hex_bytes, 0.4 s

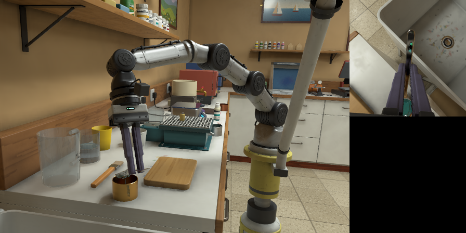R -76 232 572, 20 91 -37, -87 -1 -49, 8. Camera 343, 1 20 98, 100 -3 0

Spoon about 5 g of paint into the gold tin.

7787FC6247F2C96802FFD
